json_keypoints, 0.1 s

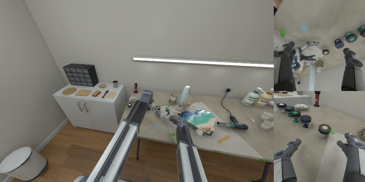R 747 -122 67, 74 53 -42, 63 -75 18, 109, tips 0 -59 145, 12 75 146, -12 57 147. L 651 -14 181, 29 -20 -94, 65 76 4, 126, tips 0 76 145, 12 -74 147, -12 -74 146. Camera 48 15 807, 81 15 -57, 18 -98 0
{"right": {"points": [658.1, -185.1, 117.3, 706.3, -73.7, 55.9, 787.7, -170.6, 78.4], "thumb": [0.0, -59.3, 145.4], "index": [11.5, 75.3, 146.3], "middle": [-11.5, 57.4, 146.6]}, "left": {"points": [616.1, 9.5, 293.1, 698.1, 41.4, 183.5, 603.1, -69.5, 177.6], "thumb": [0.0, 75.6, 145.2], "index": [11.5, -74.0, 146.9], "middle": [-11.5, -73.7, 146.3]}}

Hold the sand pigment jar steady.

{"right": {"points": [636.6, -188.1, 147.7, 681.8, -78.9, 80.1, 764.3, -175.1, 102.1], "thumb": [0.0, -59.7, 145.1], "index": [11.5, 74.4, 147.0], "middle": [-11.5, 58.3, 146.3]}, "left": {"points": [616.2, 9.6, 293.0, 698.2, 41.4, 183.4, 603.2, -69.4, 177.5], "thumb": [0.0, 75.9, 145.2], "index": [11.5, -73.4, 147.1], "middle": [-11.5, -74.1, 146.3]}}
